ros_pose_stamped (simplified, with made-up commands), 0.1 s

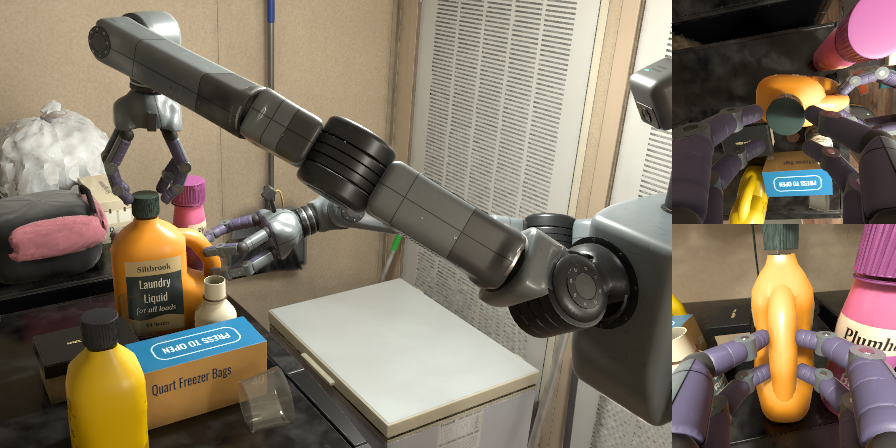R 643 527 1440, 15 96 -25, 99 -15 0, 24, tips 22 -23 175, 22 20 174, -22 22 174, -22 -24 176. L 645 644 1589, 9 6 -99, -15 -99 -8, 45, tips 22 31 176, 22 -33 176, -22 -32 176, -22 32 176. Camera -562 994 2014, 79 -49 -37, -51 -86 3
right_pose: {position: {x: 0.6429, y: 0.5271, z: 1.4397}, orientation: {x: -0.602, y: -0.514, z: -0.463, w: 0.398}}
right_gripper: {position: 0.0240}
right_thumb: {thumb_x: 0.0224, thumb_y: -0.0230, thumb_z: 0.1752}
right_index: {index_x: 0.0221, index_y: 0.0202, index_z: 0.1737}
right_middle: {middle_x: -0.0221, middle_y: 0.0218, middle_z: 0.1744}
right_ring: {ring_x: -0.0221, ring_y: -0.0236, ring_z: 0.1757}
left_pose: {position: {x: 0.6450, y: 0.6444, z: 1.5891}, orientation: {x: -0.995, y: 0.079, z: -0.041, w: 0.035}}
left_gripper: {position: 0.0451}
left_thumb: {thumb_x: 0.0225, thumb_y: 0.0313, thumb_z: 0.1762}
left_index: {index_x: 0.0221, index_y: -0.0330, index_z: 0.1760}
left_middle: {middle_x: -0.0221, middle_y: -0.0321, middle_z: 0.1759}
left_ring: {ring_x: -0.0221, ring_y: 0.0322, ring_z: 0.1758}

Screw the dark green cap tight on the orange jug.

right_pose: {position: {x: 0.6382, y: 0.5298, z: 1.4402}, orientation: {x: -0.600, y: -0.519, z: -0.460, w: 0.398}}
right_gripper: {position: 0.0267}
right_thumb: {thumb_x: 0.0224, thumb_y: -0.0250, thumb_z: 0.1752}
right_index: {index_x: 0.0221, index_y: 0.0222, index_z: 0.1737}
right_middle: {middle_x: -0.0221, middle_y: 0.0238, middle_z: 0.1744}
right_ring: {ring_x: -0.0221, ring_y: -0.0257, ring_z: 0.1757}
left_pose: {position: {x: 0.6334, y: 0.6454, z: 1.6130}, orientation: {x: -0.992, y: 0.030, z: -0.095, w: 0.076}}
left_gripper: {position: 0.0370}
left_thumb: {thumb_x: 0.0225, thumb_y: 0.0278, thumb_z: 0.1762}
left_index: {index_x: 0.0221, index_y: -0.0280, index_z: 0.1760}
left_middle: {middle_x: -0.0221, middle_y: -0.0271, middle_z: 0.1759}
left_ring: {ring_x: -0.0221, ring_y: 0.0272, ring_z: 0.1758}
